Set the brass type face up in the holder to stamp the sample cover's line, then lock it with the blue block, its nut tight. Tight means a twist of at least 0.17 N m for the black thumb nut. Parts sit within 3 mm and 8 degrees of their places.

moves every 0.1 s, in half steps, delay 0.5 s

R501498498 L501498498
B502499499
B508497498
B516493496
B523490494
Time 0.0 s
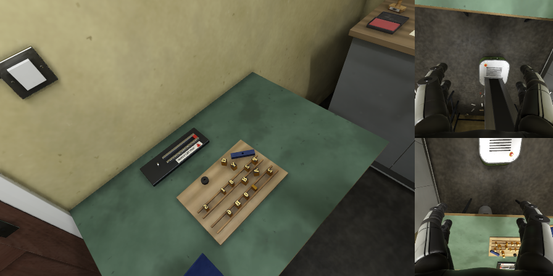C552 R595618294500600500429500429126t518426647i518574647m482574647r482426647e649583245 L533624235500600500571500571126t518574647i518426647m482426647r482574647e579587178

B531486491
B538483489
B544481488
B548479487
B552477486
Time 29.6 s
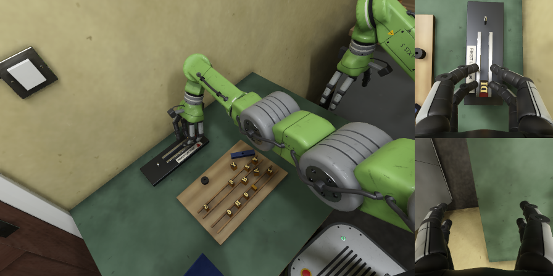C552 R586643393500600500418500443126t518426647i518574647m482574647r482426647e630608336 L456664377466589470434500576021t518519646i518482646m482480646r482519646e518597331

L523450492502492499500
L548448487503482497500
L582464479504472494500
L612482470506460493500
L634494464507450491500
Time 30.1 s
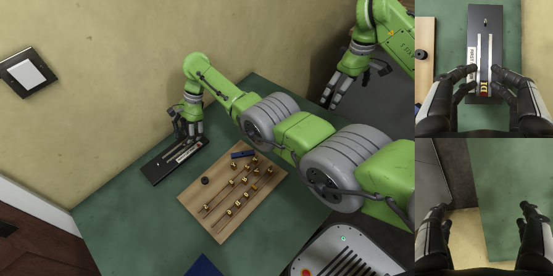C552 R586643393500600500418500443126t518426647i518574647m482574647r482426647e630608336 L455662377466589470434500575023t518520646i518481646m482480647r482520647e518597331

L645500464509446490500
L649502465510446492500
L648502463510444492500
L650502462511444494500
L645502464511448494500
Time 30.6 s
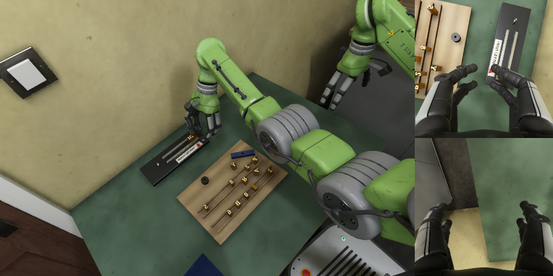C552 R586643393500600500418500443126t518426647i518574647m482574647r482426647e630608336 L471653373474592469421498562023t518520646i518481646m482480646r482520646e525601325

L631502469509452495500
L604502475507460495500
L570502483503474497500
L541502489501486497500e511490483
L518500496e504490494
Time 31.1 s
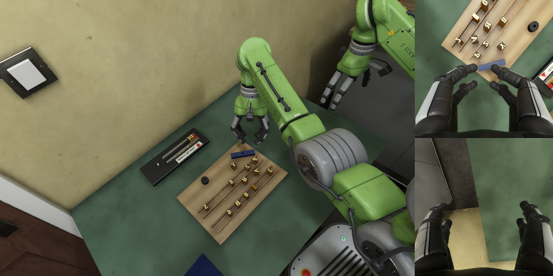C552 R586643393500600500418500443126t518426647i518574647m482574647r482426647e630608336 L514653364494596474401498514023t518520646i518481646m482480646r482520646e541604310

Le500496500
R501500497
hold
L501500497500498500500
hold
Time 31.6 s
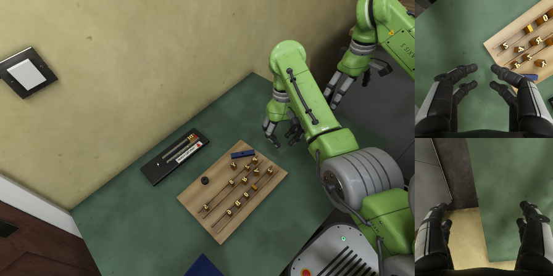C552 R586643393500600500418500443126t518426647i518574647m482574647r482426647e630608336 L534653360502598479401499489023t518520646i518481646m482480646r482520646e550603299

hold
B499504500
B498515500
L499498496 B495530500
B492543500
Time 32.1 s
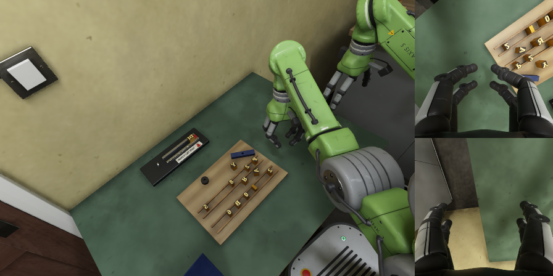C552 R586643393500600500418500443126t518426647i518574647m482574647r482426647e630608336 L534653360502598478401500488023t518520646i518481646m482480646r482520646e550603299

B491550500
B492551500
B493544499
B494530499
B497513500
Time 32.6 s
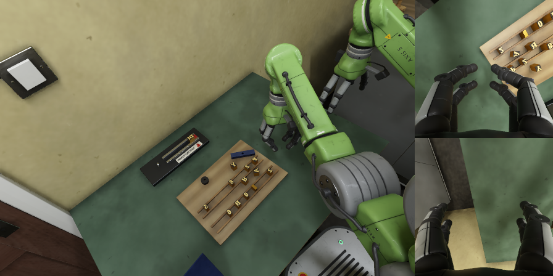C552 R582644388499600499418499443126t518426647i518574647m482574647r482426647e626608332 L530653355502597478401499488023t518520646i518481646m482480646r482520646e546603295

hold
hold
hold
hold
hold
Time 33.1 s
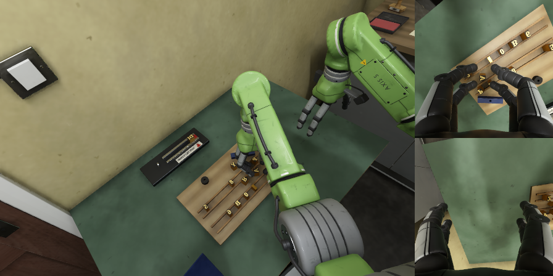C552 R563643370501600500418501443126t518426647i518574647m482574647r482426647e609608315 L511654337503598479401501488023t518520646i518481646m482480646r482520646e529603278

hold
hold
hold
hold
hold
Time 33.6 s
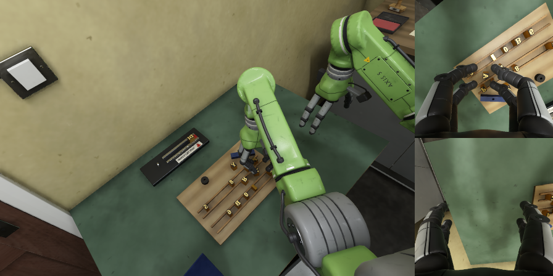C552 R566644372500600500418500443126t518426647i518574647m482574647r482426647e609608315 L514653339502598478401500488023t518520646i518481646m482480646r482520646e529603278

L499508498503500501500
L499518496506500500500
L499526496511500500500e502526482
L497528499513500502500e504526477
Re498498501 L498524501511500502500e503522480
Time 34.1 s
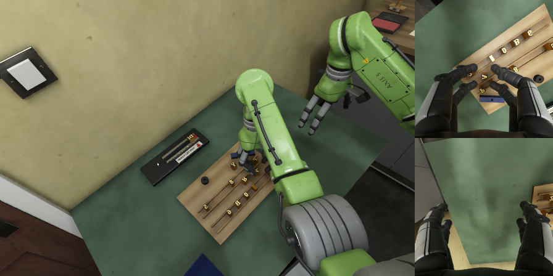C552 R565644372500600500418500443126t518426647i518574647m482574647r482426647e609608315 L513653339502598478401500488023t518520646i518481646m482480646r482520646e529603278

Re500496500 L500516500509498501500e502516487
hold
hold
hold
hold
